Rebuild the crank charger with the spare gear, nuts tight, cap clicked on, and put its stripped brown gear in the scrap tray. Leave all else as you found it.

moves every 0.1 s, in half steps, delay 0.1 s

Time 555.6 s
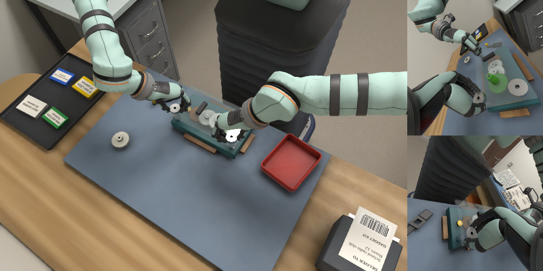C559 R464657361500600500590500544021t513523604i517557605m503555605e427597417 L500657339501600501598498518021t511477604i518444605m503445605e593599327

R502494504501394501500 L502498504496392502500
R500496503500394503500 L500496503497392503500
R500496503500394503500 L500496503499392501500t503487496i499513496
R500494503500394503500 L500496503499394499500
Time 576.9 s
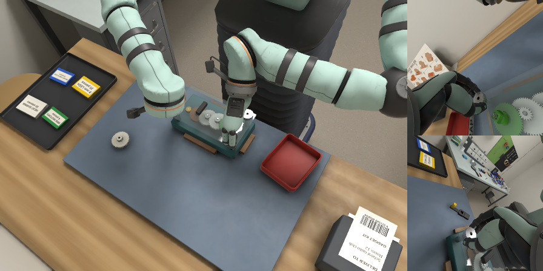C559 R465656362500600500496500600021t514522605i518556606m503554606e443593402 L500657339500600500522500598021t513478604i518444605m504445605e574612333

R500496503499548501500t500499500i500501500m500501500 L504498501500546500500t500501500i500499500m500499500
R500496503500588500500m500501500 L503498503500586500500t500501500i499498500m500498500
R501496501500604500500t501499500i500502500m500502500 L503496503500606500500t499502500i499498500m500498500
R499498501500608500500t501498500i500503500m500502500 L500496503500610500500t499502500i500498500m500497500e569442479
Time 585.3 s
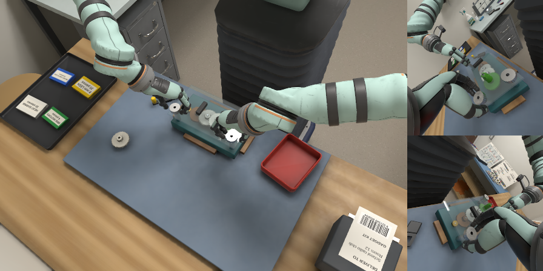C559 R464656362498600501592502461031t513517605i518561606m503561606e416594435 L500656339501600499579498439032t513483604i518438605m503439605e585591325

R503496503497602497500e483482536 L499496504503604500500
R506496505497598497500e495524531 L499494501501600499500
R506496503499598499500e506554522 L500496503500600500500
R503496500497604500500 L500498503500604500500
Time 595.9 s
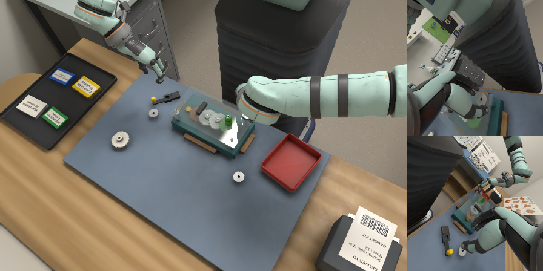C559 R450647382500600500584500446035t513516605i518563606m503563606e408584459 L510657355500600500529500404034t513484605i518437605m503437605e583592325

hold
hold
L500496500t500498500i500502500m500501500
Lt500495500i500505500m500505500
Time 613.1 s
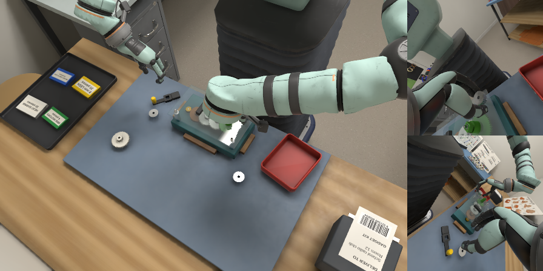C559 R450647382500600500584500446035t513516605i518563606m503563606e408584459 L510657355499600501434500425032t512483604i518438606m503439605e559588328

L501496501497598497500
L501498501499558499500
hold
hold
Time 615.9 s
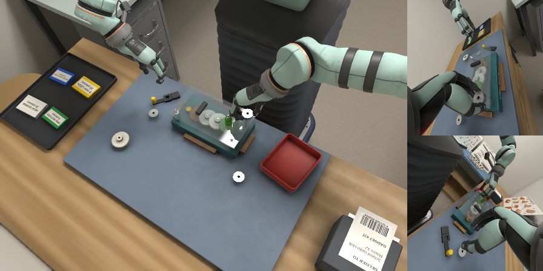C559 R451647382500600500584500446035t513516605i518563606m503563606e408584459 L510657354502600501595498530021t512477604i519444605m504445605e597598328

L500496503497390503500
L500498503497394500500
L500498503497398500500
L500496503497410500500e423558535
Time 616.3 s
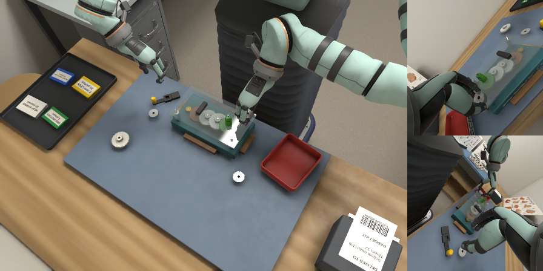C559 R451647382500600500584500446035t513516605i518563606m503563606e408584459 L510657354500600502544499590021t513477604i519444605m504445604e583616334

L499496501496448499500
hold
hold
Lt505484495m500504499
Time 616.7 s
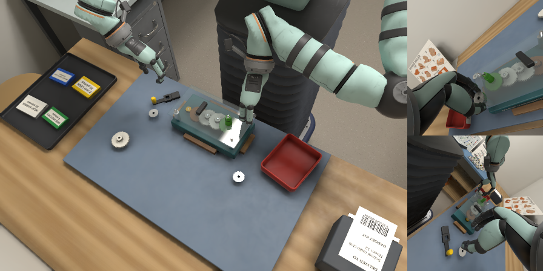C559 R451647382500600500584500446035t513516605i518563606m503563606e408584459 L510657355500600500522500597021t512478604i519444605m504445605e577619336

Lt504489497i499508498m500503500
Lt501497500i500502500m500501500
L500496500500510500500t500501500i500499500m500499500
L501498501500546500500t500501500i500498500m500498499e538478483
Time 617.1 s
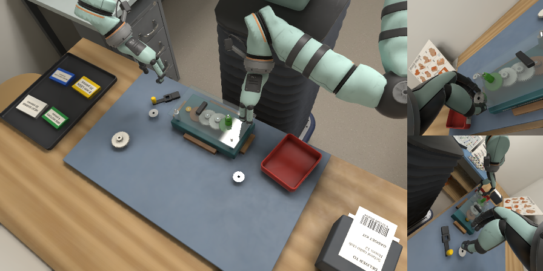C559 R451647382500600500584500446035t513516605i518563606m503563606e408584459 L510657354500600500526500597023t512479605i519443606m503445605e578619336

L501498501500584500500t500501500i500498500m500497500
L501496501500604500500t500502500i500498500m500497500
L501494501501608501500t499503500i500497500m500497500
L504496501501608501500e566416477
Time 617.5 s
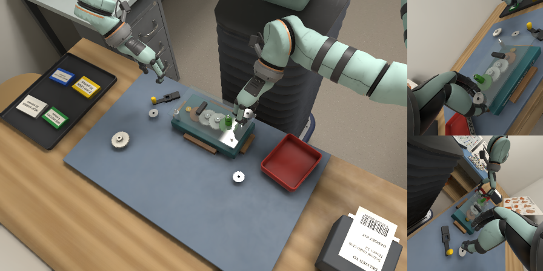C559 R451647382500600500584500446035t513516605i518563606m503563606e408584459 L510657355502600500583499556028t512481605i519441606m503441605e593606330

L504498501501608501500t500502500
L501496501503604500500t501501500m500499501
L501496501504600501500t501500500i499500500
L500494500504592501500
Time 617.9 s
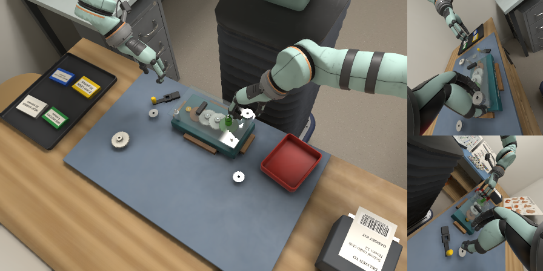C559 R451647382500600500584500446035t513516605i518563606m503563606e408584459 L510657355502600499598498480031t512483605i518439606m503440605e597588325

L498494496501584501500m500499500e461452489
L498496496500584500500e473508497
L501496501503594500500
L502496504503604500500
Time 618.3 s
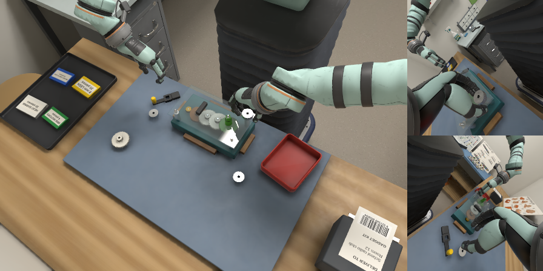C559 R451647382500600500584500446035t513516605i518563606m503563606e408584459 L510657354500600499564499423032t512483605i518439606m503439605e589585324

L500496506503608500500
L499496504501608499500
L500496503500606497500
L500496503499606499500
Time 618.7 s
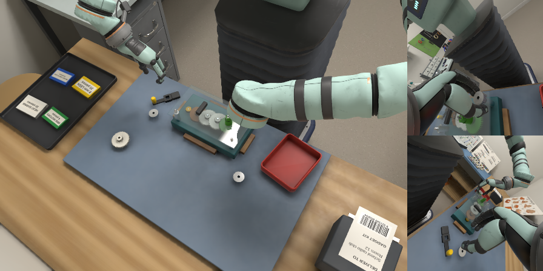C559 R451647382500600500584500446035t513516605i518563606m503563606e408584459 L510657354499600500487500401032t512483605i518439606m503439605e572590325

L503496503499608499500e409490519
L504496501497608497500
L503498500497606497500
L501498501499594499500
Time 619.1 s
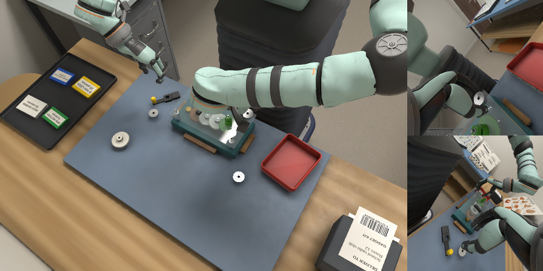C559 R451647382500600500584500446035t513516605i518563606m503563606e408584459 L510657355500600501414500449032t512483605i518439606m503439605e555588329

L501496501499554499500
hold
hold
hold
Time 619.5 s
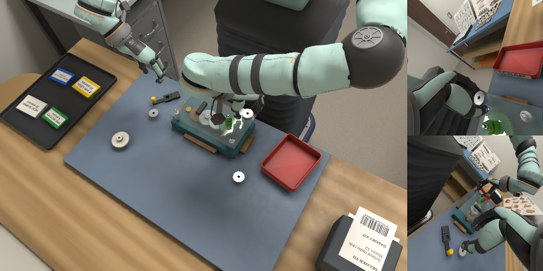C559 R451647382500600500584500446035t513516605i518563606m503563606e408584459 L510657355500600500407500462032t512483605i518439606m503439605e552587331

Lt500498500i500502500m500501500
Lt500494500i500506500m500505500
Li500506500
Lt500494500i500506500m500505500
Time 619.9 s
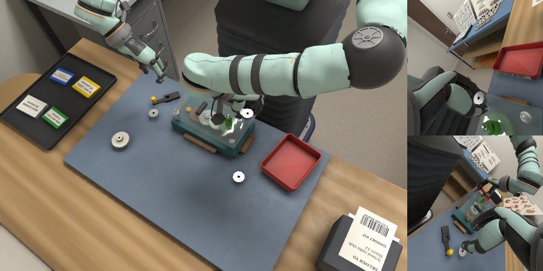C559 R451647382500600500584500446035t513516605i518563606m503563606e408584459 L510657355500600500407500462025t512479605i518442606m503442605e551587331

Lt500500499i500502500m500505500
L503498500500494500500i500501499m500506499
L503498500499456501500t501493498i500507498m500502499
L501498501499414501500t501486497i500511497m500502498
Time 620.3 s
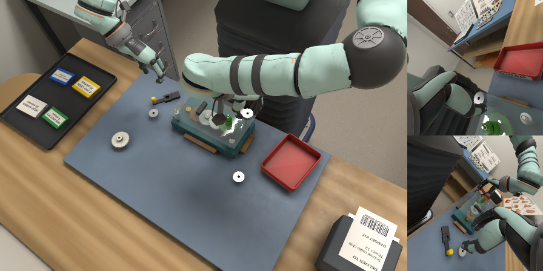C559 R451647382500600500584500446035t513516605i518563606m503563606e408584459 L510657355500600499414500449023t512480604i518443606m503445606e553587330

L503498500501396501500t502482495i499513496m501503498
L503498500501394501500t502484496i499511497
L503496500500394500500t502487497e580504482
L501496501500394500500t502486497i499512497
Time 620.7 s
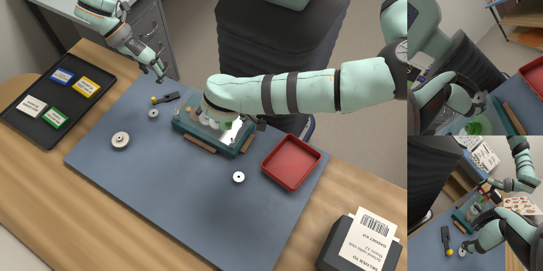C559 R451647382500600500584500446035t513516605i518563606m503563606e408584459 L510657355501600499487499401021t512478604i518444606m504445605e569589326

L501498501500392503500t503484496m500504499
L503498500500392503500t503483495i499513496e588490494
L503498500500394503500
L503498500499394501500
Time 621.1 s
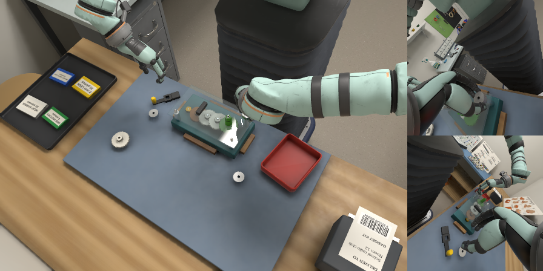C559 R451647382500600500584500446035t513516605i518563606m503563606e408584459 L510657354501600499564498423020t512477604i519444606m504445605e587587324

L503498500500402500500
L503498503501412501500e534496505
L502498504500414503500
L503500503500408503500
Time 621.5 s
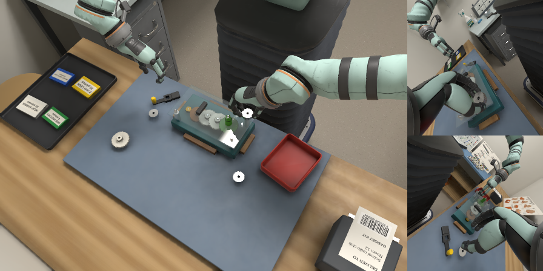C559 R451647382500600500584500446035t513516605i518563606m503563606e408584459 L510657355502600500596498474020t511477604i519444606m503445605e596586325

L501498501499402501500
L501498501497396500500
L501498501496392502500
L500498500497392503500t504484495i498514496m500505498
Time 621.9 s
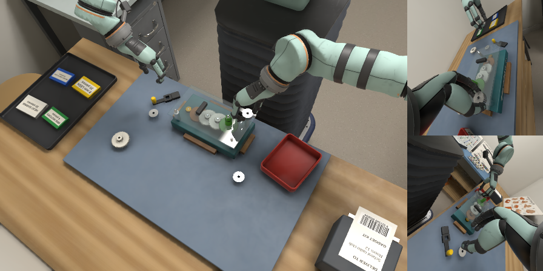C559 R451647382500600500584500446035t513516605i518563606m503563606e408584459 L510657355501600501581499558020t512477604i519444606m503445605e595603329

L500498500496394502500
L501498501496398499500e416578537
L501498501496412499500
L499496501497448500500
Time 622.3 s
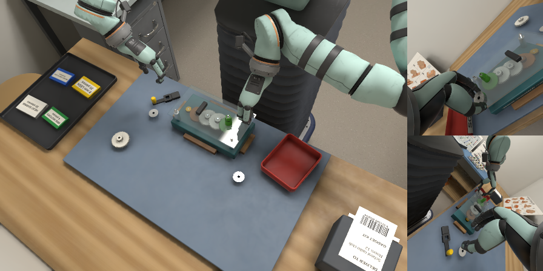C559 R450647382500600500584500446035t513516605i518563606m503563606e408584459 L510657355500600501529499596020t514478604i518444606m503446605e580619336

hold
hold
hold
Lt503488497i499510497m501502499
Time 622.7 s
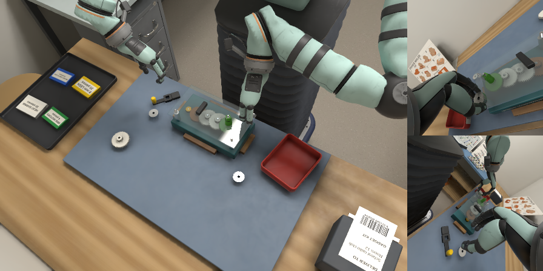C559 R451647382500600500584500446035t513516605i518563606m503563606e408584459 L510657355500600500522500597020t513478604i518445606m503445605e577620337

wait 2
Lt503486496m500503499
Lt503484496i499512497
Lt503487497i499509497m500502499
hold
Lt503488497
Lt501494499i500504499m500501500
Lt500499500i500500501m500500501
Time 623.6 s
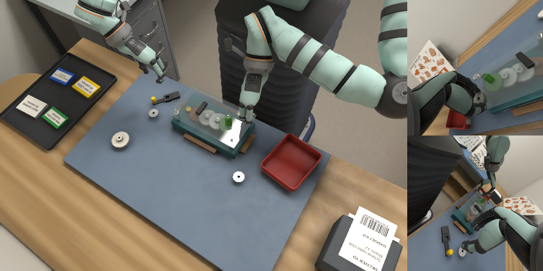C559 R451647382500600500584500446035t513516605i518563606m503563606e408584459 L510657355500600500523500597022t512479605i518444606m503445605e577620337

L501498501500526500500t500501500i500499500m500499500e518482487
L501498501500568500500t500501500i500498500m500498500
L501498501500596500500t500502500m500498500
L503496500500606500500t500503500i500497500m500497500
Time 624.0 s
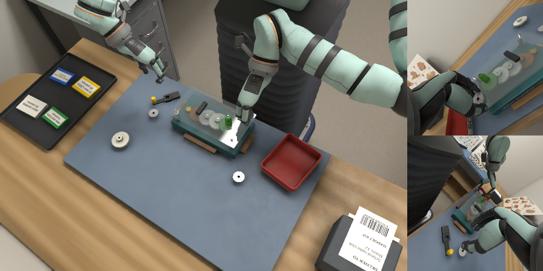C559 R451647382500600500584500446035t513516605i518563606m503563606e408584459 L510657355501600500569499572026t513481605i518442606m503443605e587613332

L503494500501608501500t500504500i500497500m500497500e573414472
L503496503501608501500
L503498503503606500500t500501500i500497500m500498500
L501498501504602501500t500499500i500499500
